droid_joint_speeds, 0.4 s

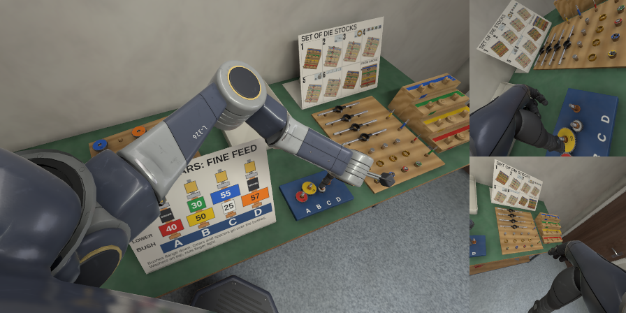R joints 79 80 -45 102 77 -100 13, 432 -403 450, 0 0 -100, 100 0 0, 96, tips 15 -12 123, 21 106 124, 4 106 125, -13 107 122, -28 104 102. L joints -14 81 -120 58 56 -63 96, 548 -87 111, -1 9 -100, -100 -8 0, 49, tips 16 -3 127, 15 -90 125, 6 -43 75, -10 -40 66, -21 -40 60. Torso joints 739. Base. Head 24 56. Camera 99 25 739, 52 23 -83, 40 -92 0

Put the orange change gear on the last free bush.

[0.01, -0.01, 0.00, 0.01, 0.00, 0.00, 0.00, 0.00, 0.000, 0.000, 0.000, 0.000, 0.000, 0.000, 0.000, 0.000, 0.000, 0.000, 0.000, 0.000, 0.000, 0.000, 0.000, 0.52, 0.25, -0.02, 0.33, 0.05, 0.13, -0.13, 0.51, -0.002, 0.003, 0.001, 0.000, 0.011, 0.000, 0.000, 0.001, -0.003, 0.000, 0.000, 0.000, 0.000, 0.000, 0.000, 0.003, 0.000, 0.000, 0.000, 0.00, 0.00]
